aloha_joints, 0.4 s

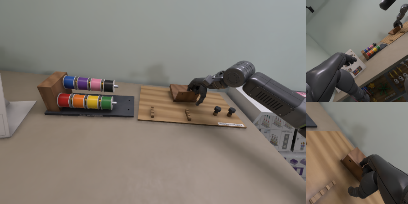R joints 121 76 -91 94 80 -59 19, 606 -445 861, 14 -1 -99, 99 2 14, 37, tips 15 11 124, 15 84 125, 6 43 72, -10 40 66, -21 39 60. L joints 149 108 -38 129 136 -96 22, 198 332 1066, 45 -21 -87, -78 37 -50, 96, tips 15 12 123, 21 -106 124, 4 -106 125, -13 -107 122, -28 -104 102. Torso joints 99. Base. Head -24 20. Camera 234 -34 1175, 72 -39 -58, -39 -91 13
[2.608, 1.892, -0.661, 2.246, 2.369, -1.684, 0.378, 1.00, 0.015, 0.012, 0.123, 0.021, -0.106, 0.124, 0.004, -0.106, 0.125, -0.013, -0.107, 0.122, -0.028, -0.104, 0.102, 2.118, 1.331, -1.593, 1.639, 1.394, -1.028, 0.332, 0.39, 0.015, 0.011, 0.124, 0.015, 0.084, 0.125, 0.006, 0.043, 0.072, -0.010, 0.040, 0.066, -0.021, 0.039, 0.060, 0.099, 0.000, 0.000, 0.000, -0.421, 0.344]

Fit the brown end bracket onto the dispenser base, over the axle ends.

[2.610, 1.890, -0.654, 2.239, 2.371, -1.691, 0.379, 1.00, 0.015, 0.012, 0.123, 0.021, -0.106, 0.124, 0.004, -0.106, 0.125, -0.013, -0.107, 0.122, -0.028, -0.104, 0.102, 2.166, 1.300, -1.638, 1.580, 1.445, -1.068, 0.301, 0.35, 0.015, 0.012, 0.124, 0.016, 0.074, 0.125, 0.007, 0.044, 0.077, -0.010, 0.040, 0.066, -0.021, 0.039, 0.060, 0.098, 0.000, 0.000, 0.000, -0.421, 0.344]
